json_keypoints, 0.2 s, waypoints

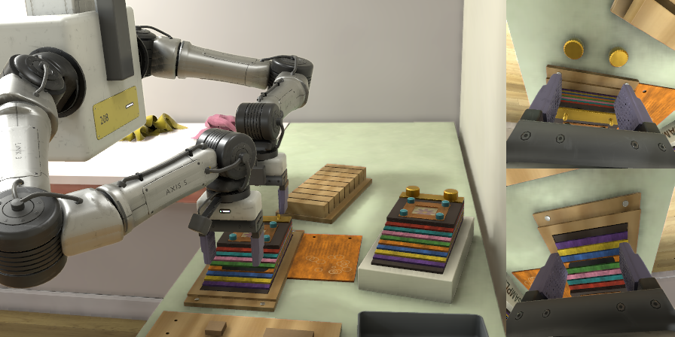R 406 -288 72, 0 0 -100, -100 -1 0, 70. L 398 -35 59, 0 -2 -100, 100 1 0, 71. Base. Camera 690 -1206 524, -24 92 -30, 97 23 -6
{"right": {"points": [405.9, -288.0, 191.8, 451.2, -287.9, 71.9, 361.2, -288.5, 71.7]}, "left": {"points": [398.4, -32.6, 179.2, 443.5, -34.8, 59.2, 353.0, -35.5, 59.3]}, "base": [0.0, 0.0, 0.000]}

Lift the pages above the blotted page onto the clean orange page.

{"right": {"points": [405.5, -275.7, 181.8, 450.8, -275.4, 61.9, 360.8, -276.0, 61.6]}, "left": {"points": [403.9, -39.8, 179.7, 449.4, -42.5, 59.8, 358.9, -43.2, 59.6]}, "base": [0.2, 0.0, 0.000]}
